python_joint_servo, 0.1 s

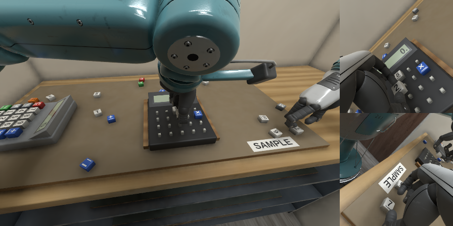R joints 129 67 -94 89 134 -96 -77, 507 -332 893, 0 0 -100, -27 96 0, 21, tips 17 22 107, 17 72 108, 6 44 74. L joints 137 8 -86 107 81 -101 104, 506 -22 933, 0 0 -100, -99 -14 0, 8, tips 18 -30 107, 18 -61 108, 7 -45 63. Torso joints 86. Base. Head 0 40. Camera 264 0 1142, 76 0 -64, 0 -100 0
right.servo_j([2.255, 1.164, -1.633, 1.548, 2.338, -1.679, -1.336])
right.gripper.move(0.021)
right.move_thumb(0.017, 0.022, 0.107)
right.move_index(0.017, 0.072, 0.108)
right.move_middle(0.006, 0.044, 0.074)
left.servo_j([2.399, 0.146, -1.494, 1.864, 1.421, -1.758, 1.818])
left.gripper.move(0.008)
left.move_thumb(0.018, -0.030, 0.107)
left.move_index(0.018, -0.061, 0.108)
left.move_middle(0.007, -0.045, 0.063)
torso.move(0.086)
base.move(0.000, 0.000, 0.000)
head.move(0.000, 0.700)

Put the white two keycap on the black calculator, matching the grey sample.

right.servo_j([2.250, 1.163, -1.635, 1.546, 2.336, -1.676, -1.339])
right.move_index(0.016, 0.073, 0.108)
left.servo_j([2.391, 0.143, -1.493, 1.861, 1.415, -1.761, 1.817])
left.gripper.move(0.000)
left.move_thumb(0.018, -0.032, 0.105)
left.move_index(0.019, -0.056, 0.106)
torso.move(0.087)
head.move(-0.001, 0.701)
